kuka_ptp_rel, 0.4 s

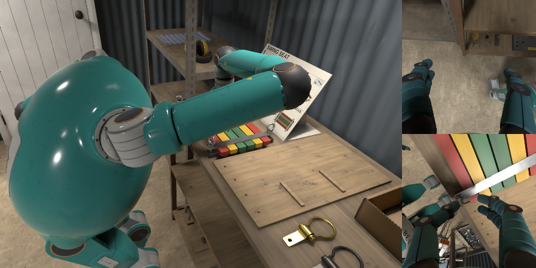R joints 129 48 -84 114 -74 80 -64, 395 -11 945, 1 2 -100, 91 -41 0, 32, tips 0 -26 145, 12 24 146, -12 24 147. L joints -36 18 8 125 -149 37 -101, 163 372 583, 51 0 -86, 0 -100 0, 126, tips 0 75 145, 12 -74 147, -12 -74 147. Torso joints 402. Base. Camera 6 -721 1441, 34 76 -55, 92 -39 3

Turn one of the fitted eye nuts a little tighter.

R: PTP_REL {A1 -1.83, A2 -0.24, A3 1.68, A4 4.65, A5 -1.84, A6 0.07, A7 -26.49}
R: GRIP(32.6)
L: PTP_REL {A1 0.03, A2 -0.03, A3 -0.04, A4 -0.08, A5 -0.06, A6 0.02, A7 -0.01}
